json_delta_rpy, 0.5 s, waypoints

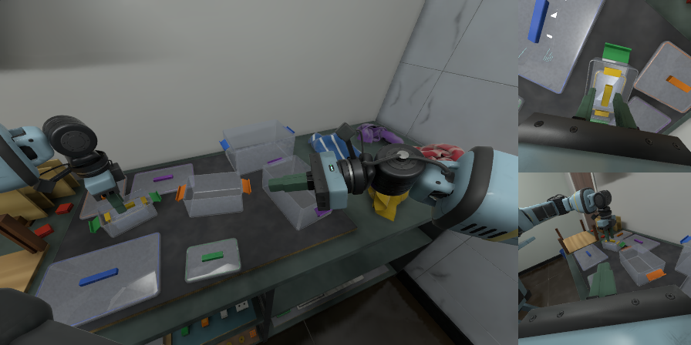R 473 54 225, -14 96 -25, 99 14 0, 0. L 442 470 86, -1 0 -100, 60 80 -1, 32. Base. Camera 202 20 486, 74 18 -65, 24 -97 0

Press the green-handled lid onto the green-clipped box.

{"right": {"position": {"x": -0.1, "y": -0.3, "z": 0.1}, "rotation": {"roll": 0.0, "pitch": 0.0, "yaw": 0.5}}, "left": {"position": {"x": -15.0, "y": -84.0, "z": 17.6}, "rotation": {"roll": 0.1, "pitch": -0.2, "yaw": -7.9}}, "base": {"forward": -0.6, "left": 0.2, "turn_left": 0.0}}
